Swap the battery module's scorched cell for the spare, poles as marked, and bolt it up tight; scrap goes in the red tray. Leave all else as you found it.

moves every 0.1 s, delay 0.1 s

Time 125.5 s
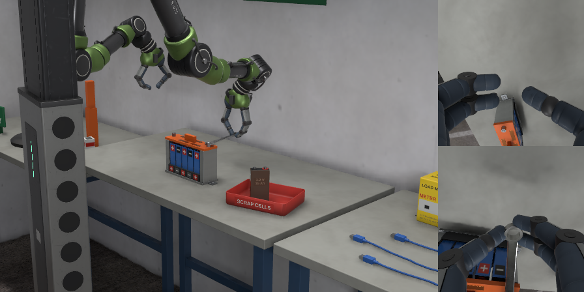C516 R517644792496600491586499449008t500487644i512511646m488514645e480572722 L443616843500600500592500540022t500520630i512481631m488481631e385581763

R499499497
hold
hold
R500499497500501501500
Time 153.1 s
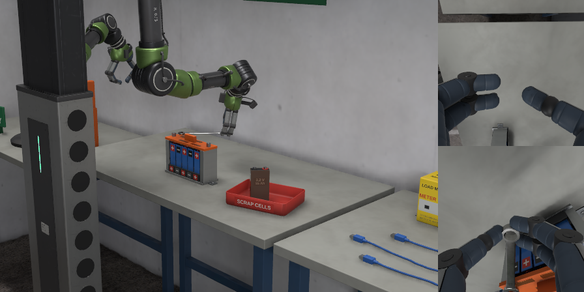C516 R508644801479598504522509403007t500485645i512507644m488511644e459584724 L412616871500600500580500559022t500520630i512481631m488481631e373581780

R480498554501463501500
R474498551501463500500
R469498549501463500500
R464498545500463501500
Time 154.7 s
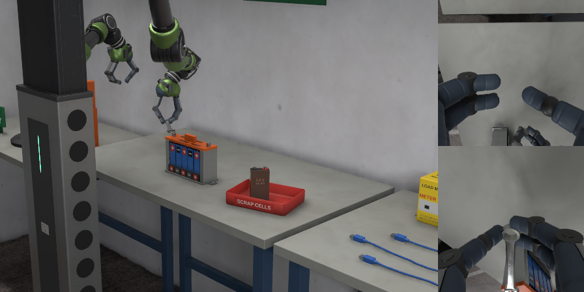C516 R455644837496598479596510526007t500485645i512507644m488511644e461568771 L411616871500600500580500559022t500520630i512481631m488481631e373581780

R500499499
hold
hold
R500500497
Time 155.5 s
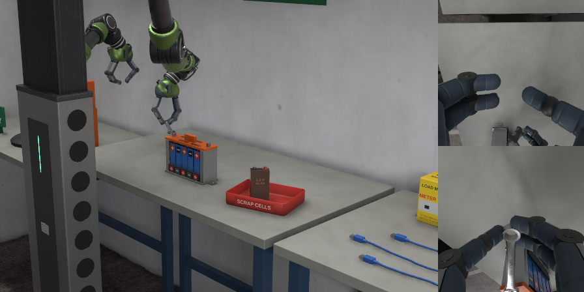C516 R455645836496598479596509527007t500486645i512508644m488512644e461569769 L411616871500600500580500559022t500520630i512481631m488481631e373581780

R503500494
R503499494500501500500
R504499494500502500500
R505499494
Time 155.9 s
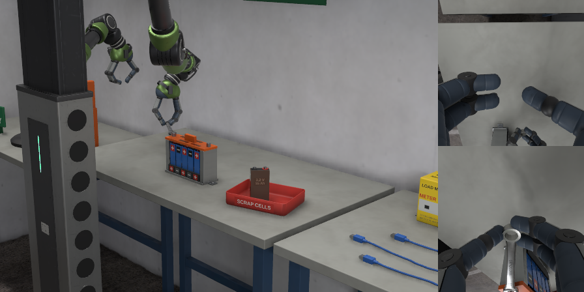C516 R456645834496598480596509527007t500486645i512508644m488512644e461571767 L411616871500600500580500559022t500520630i512481631m488481631e373581780

R505499493500502500500
R505499493500502500500
R504499493
R503500493
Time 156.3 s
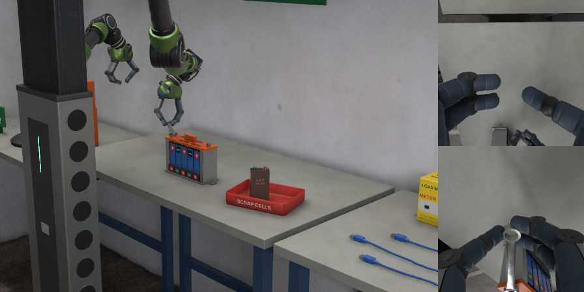C516 R458645832496598480597509524007t500486645i512508644m488512644e462572765 L411616871500600500580500559022t500520630i512481631m488481631e373581780

R502500494t500525487i500484493m500477488
hold
hold
R500499498
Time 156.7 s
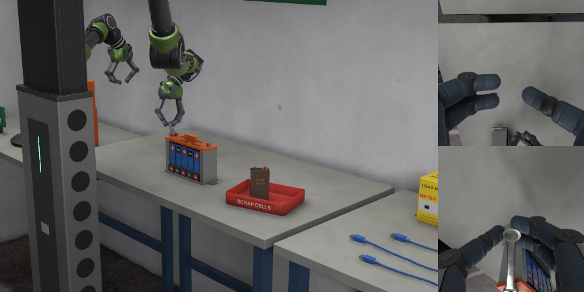C516 R458645832496598480597509524007t500486645i512508644m488512644e462572764 L411616871500600500580500559022t500520630i512481631m488481631e373581780

hold
hold
hold
hold
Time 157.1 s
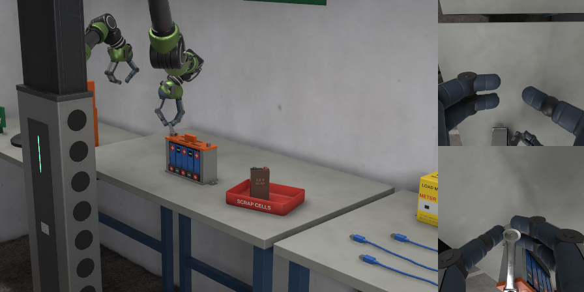C516 R458645832496598480597509524007t500486645i512508644m488512644e462572764 L411616871500600500580500559022t500520630i512481631m488481631e373581780

hold
R507500499499505500500
R515501499499510500500
R526501499499517500500
R533500497499522500500
R539500495500526500500
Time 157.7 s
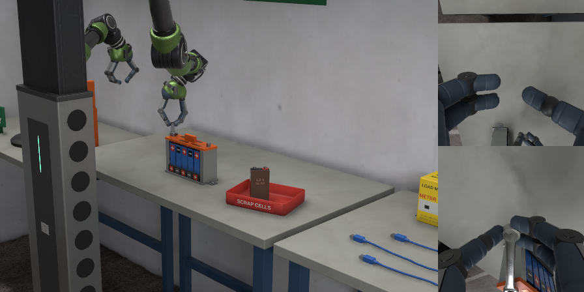C516 R463645832493598480599509511007t500485645i512508644m488511644e465572763 L411616871500600500580500559022t500520630i512481631m488481631e373581780

R540500491500528500500
R540500488500528500500
R539500484500528500500
R537500481500528499500t500527486m500479489
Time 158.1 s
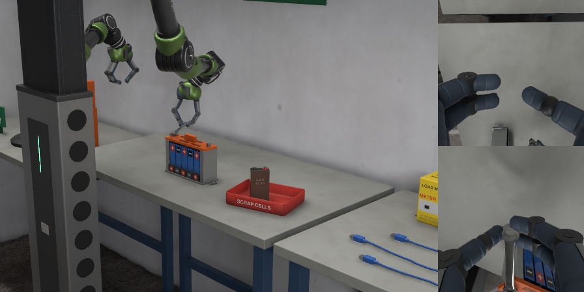C516 R476645830487598483597510479007t500484645i512507644m488511644e469575756 L411616871500600500580500559022t500520630i512481631m488481631e373581780

R536500478500528499500
R534500475499528499500
R533500472499528500500
R530500469499528500500
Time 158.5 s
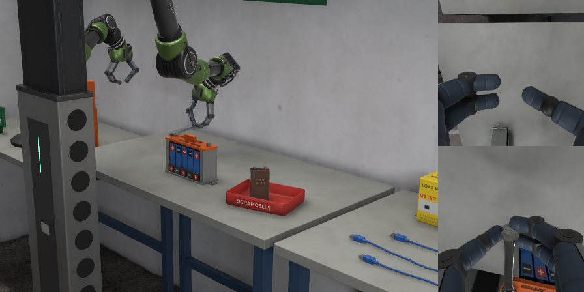C516 R488645824482598488585509448007t500484645i512507644m488510644e469579746 L411616871500600500580500559022t500520630i512481631m488481631e373581780

R528500467500528500500
R523500467500525499500t500529485i500487494m500481490
R518500470500521499500
R512500479499514500500
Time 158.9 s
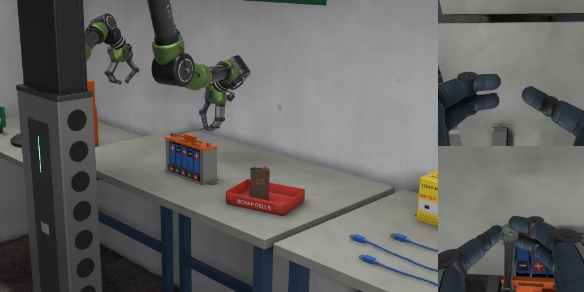C516 R496645815480598495565510424007t500483645i512506644m488510644e466582735 L411616871500600500580500559022t500520630i512481631m488481631e373581780

hold
hold
hold
R502500494
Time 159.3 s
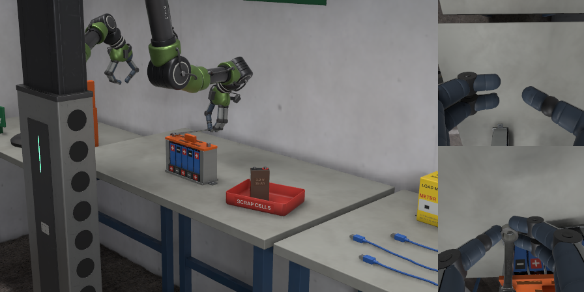C516 R498645812479598496557509419007t500483645i512506644m488510644e465582734 L411616871500600500580500559022t500520630i512481631m488481631e373581780

R502500493500501500500
R503500492500502500500
R503500491500503500500
R504500491500503500500
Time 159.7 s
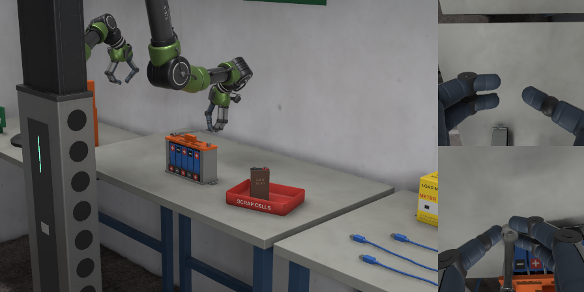C516 R498645812479598497556509418007t500483645i512506644m488510644e464582733 L411616871500600500580500559022t500520630i512481631m488481631e373581780

R503500491499503500500
R503500491499503500500
R503500491499503500500
R503501490500503500500
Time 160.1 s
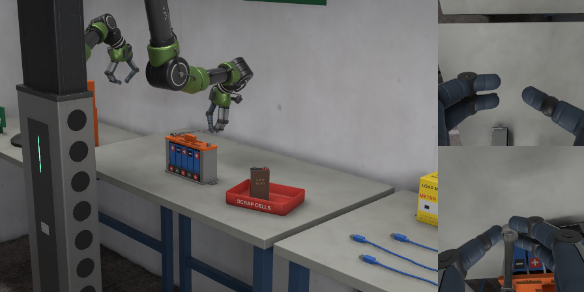C516 R499645810479598498553509415007t500483645i512506644m488510644e464583731 L411616871500600500580500559022t500520630i512481631m488481631e373581780

R503501490500503500500
R503500490
R503500491499503500500
R503500491499503500500
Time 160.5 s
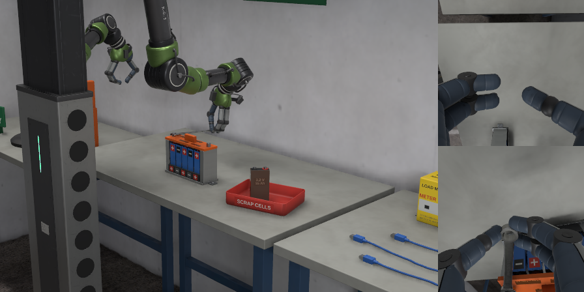C516 R499645809479598499550510414008t500483645i512506644m488510644e463583730 L411616871500600500580500559022t500520630i512481631m488481631e373581780

R503500490499503500500
R503500490500503500500
R503500490500503500500
R503500490500503500500
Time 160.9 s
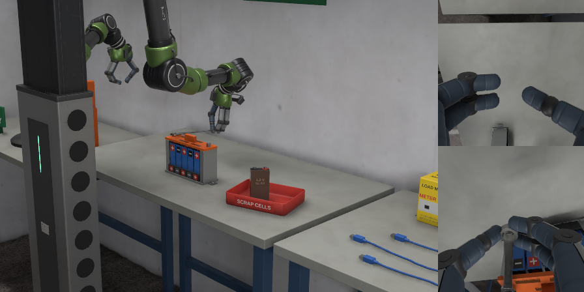C516 R500645808479598499546509412007t500483645i512506644m488509644e462583729 L411616871500600500580500559022t500520630i512481631m488481631e373581780

R503500490499503500500
R503501490499503500500
R500499498500500500500t500531483i500487493m500486493
R500500499500500500500
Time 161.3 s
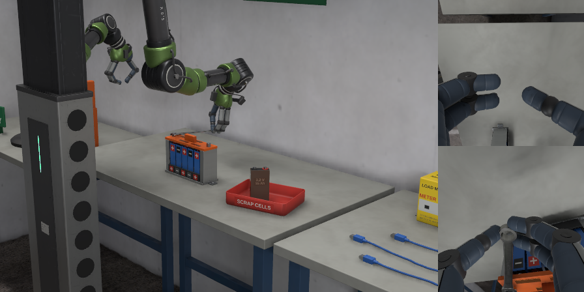C516 R500645807479598500543509410008t500482646i512504643m488508643e461583728 L411616872500600500580500559022t500520630i512481631m488481631e373581780

hold
R501500496
hold
hold
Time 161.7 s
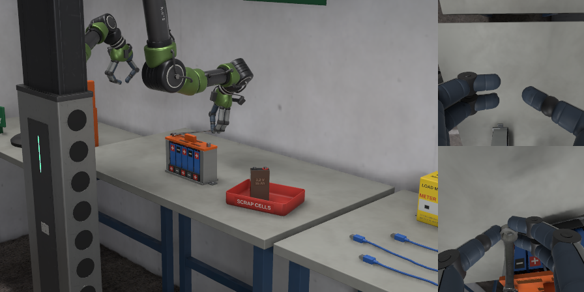C516 R500645807479598500543510410007t500483645i512505643m488509644e461583728 L411616871500600500580500559022t500520630i512481631m488481631e373581780

R499501503499496499500
R497501508499493499500
R497500508500493499500t500529485i500486493m500483492
R499499504
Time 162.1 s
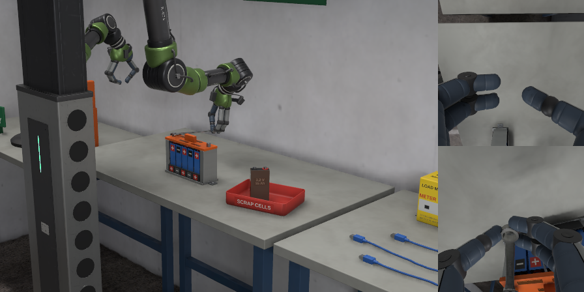C516 R499646809480598498547508412007t500485644i512507644m488511644e463583730 L411616871500600500580500559022t500520630i512481631m488481631e373581780

R502499503i500483492m500480491
R504499504
R507498505
R509498507
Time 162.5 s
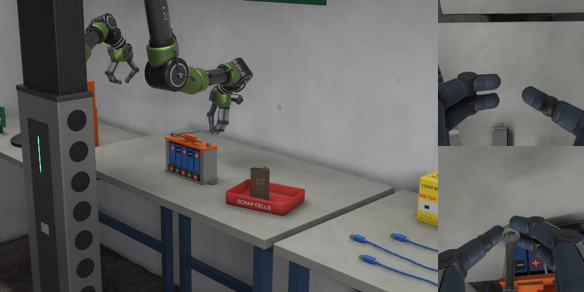C516 R500646810480598498549509413007t500485644i512507644m488512645e464583732 L411616871500600500580500559022t500520630i512481631m488481631e373581780

R511498507t500526487i500483491m500480490
R511497508
R510492507
R506489505
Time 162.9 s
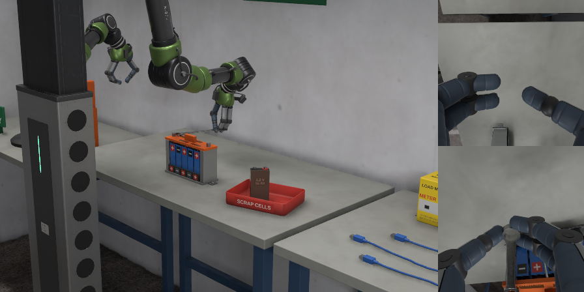C516 R503645813480598498549509413007t500485644i512507644m488512645e467582735 L411616871500600500580500559022t500520630i512481631m488481631e373581781

R504484503
R502484502
R501488500m500479489
hold
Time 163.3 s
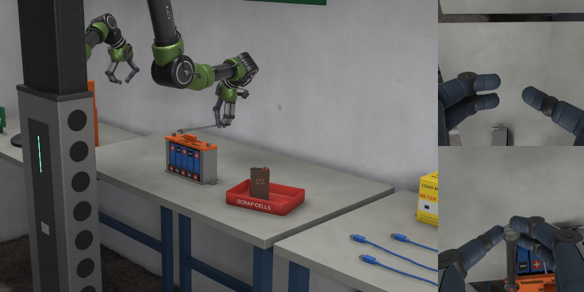C516 R505640814480598499549509413007t500485644i512507644m488512645e467581736 L411616871500600500580500559022t500520630i512481631m488481631e373581780

hold
hold
hold
hold
R499499500
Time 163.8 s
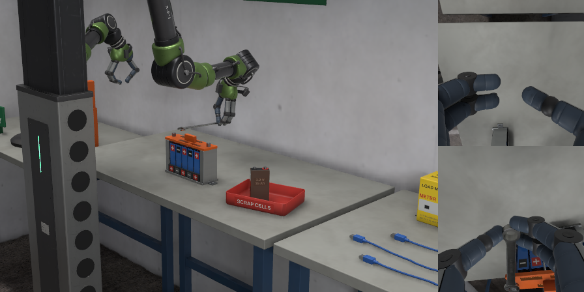C516 R505640814480598498549509413007t500485644i512507644m488512645e467581736 L411616871500600500580500559022t500520630i512481631m488481631e373581780

hold
R499499500
R499499500500500501500
Rt500525488m500478488
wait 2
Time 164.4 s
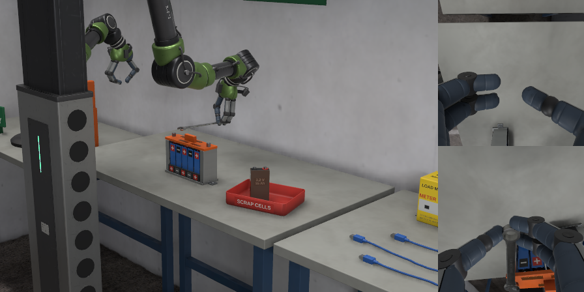C516 R505640815479598498549509413007t500485645i512507644m488512645e468581736 L411616871500600500580500559022t500520630i512481631m488481631e373581780

R499495499
R500491499500501500500
R504490500500506500500
R509494502499513499500
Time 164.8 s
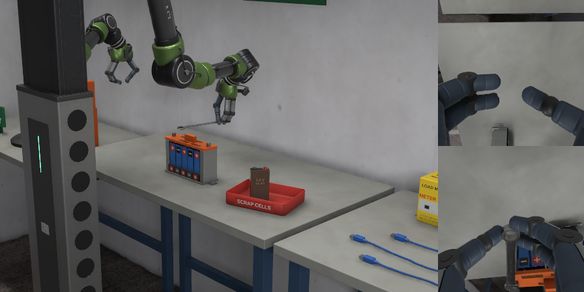C516 R505638815479598499549509413007t500485645i512507644m488511645e468581736 L411616871500600500580500559022t500520630i512481631m488481631e373581780

R514504503498521499500
R516516504498527499500
R518527504498530499500
R520534505498532499500
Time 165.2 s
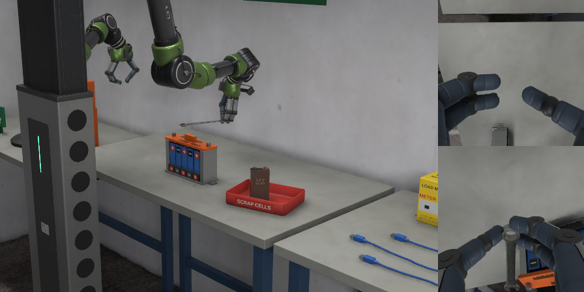C516 R510640816480598502525507403007t500485645i512507644m488511645e467582734 L411616871500600500580500559022t500520630i512481631m488481631e373581780

R522538505497532499500
R523541506497532499500
R522540506498532499500
R519538505498532499500
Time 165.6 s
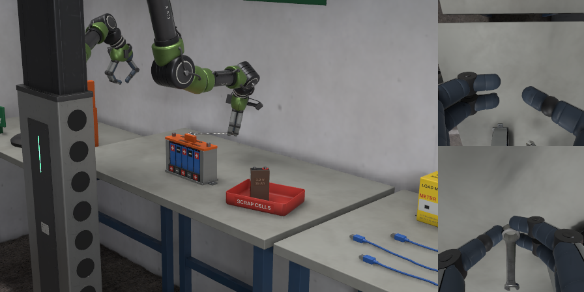C516 R518654818482598505487503401007t500485645i512507644m488511645e469581736 L411616871500600500580500559022t500520630i512481631m488481631e373581780

R516536504498527500500
R514534504499521500500t500525488m500477487
R510531502499514500500
R506526501500509499500
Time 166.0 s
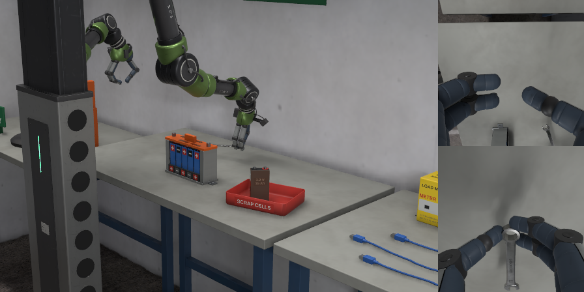C516 R524667820483598508457500410007t500484645i512507644m488511644e472580740 L411616871500600500580500559022t500520630i512481631m488481631e373581780

R502520500500505499500
R500514499
R499508499t500523490i500485492m500479488
Rt500517494i500489495m500483491
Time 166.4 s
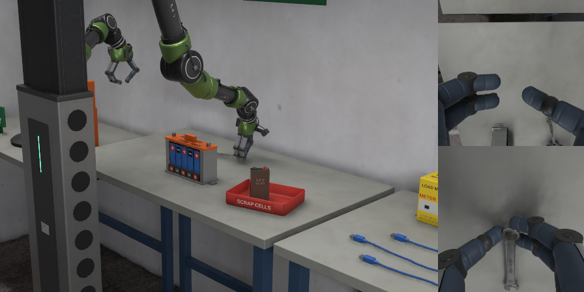C516 R525674820485598509452500412007t500484645i512507643m488511644e474579743 L411616871500600500580500559022t500520630i512481631m488481631e373581780

hold
Rm500484492
hold
Rt500514495i500492497m500488494
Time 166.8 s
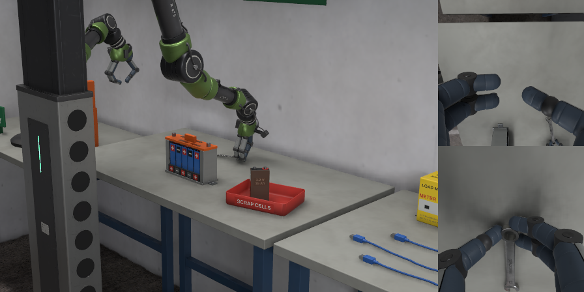C516 R525675820485598509452501412008t500484646i512506643m488511644e474579743 L411616871500600500580500559022t500520630i512481631m488481631e373581780

Rt500505498i500497499m500496498
Rt500499500i500501500m500501500
Rt500498500i500502500m500502500
Rt500496500i500503500m500502500
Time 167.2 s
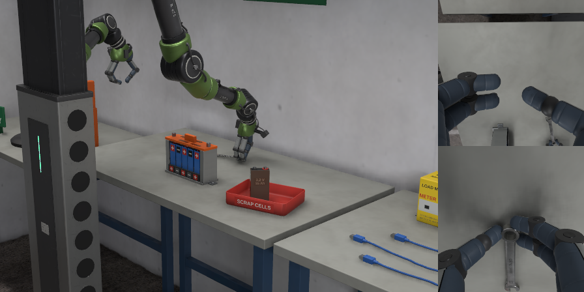C516 R525674820485598509452501412012t500482646i512508644m488513645e474579743 L411616871500600500580500559022t500520630i512481631m488481631e373581780

Rt500495500i500504500m500503500
R500500499t500489500i500515502m500511501
Rt500489500i500515502
Rt500491500
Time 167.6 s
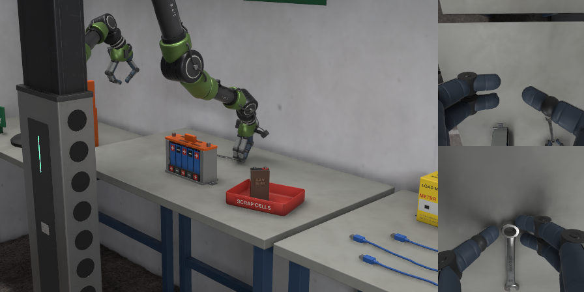C516 R525675820485598509452501412030t500473646i512518645m488522645e474579743 L411616871500600500580500559022t500520630i512481631m488481631e373581780

Rt500498500i500509502m500504501
R499500499t500502500i500508502
R499496499t500503500i500508502
R499491499i500508502
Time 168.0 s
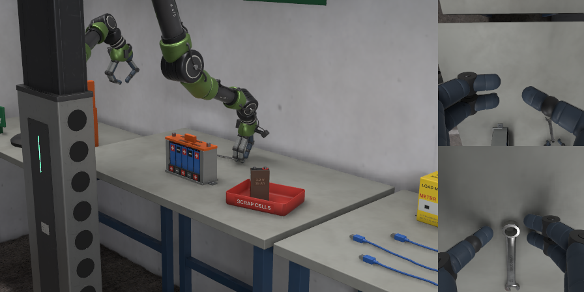C516 R525674820485598509452501412037t500472645i512525646m488526646e474579743 L411616871500600500580500559022t500520630i512481631m488481631e373581780

R499481499i500506501
R499471499i500499500
R499458499i500497500
R499448500
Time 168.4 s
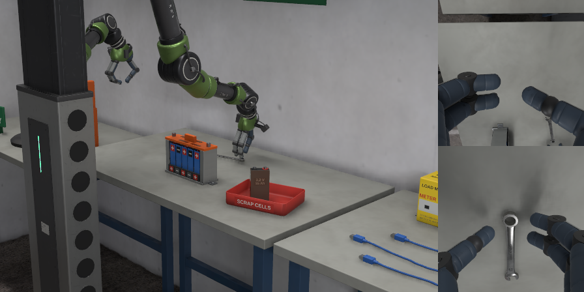C516 R525666820485598509452501412037t500473645i512528647m488526646e471580739 L411616871500600500580500559022t500520630i512481631m488481631e373581780

R499442500
R499442499
R499448499
R500457499
